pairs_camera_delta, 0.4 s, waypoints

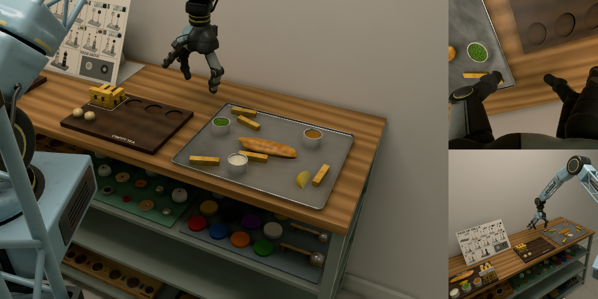R -73 -210 1321, -3 79 61, -71 -45 54, 86, tips 0 -56 175, 30 125 157, 0 54 178, -30 125 157. Camera 1600, 1 -80 -60

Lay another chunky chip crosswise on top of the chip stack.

position x=+124 y=+36 z=+15 rotation rx=-0.2 ry=-19.4 rz=-14.3 grip=-1 thumb thumb_x=+0 thumb_y=+0 thumb_z=+0 index index_x=+0 index_y=+1 index_z=+0 middle middle_x=+0 middle_y=+0 middle_z=+0 ring ring_x=+0 ring_y=+0 ring_z=+0
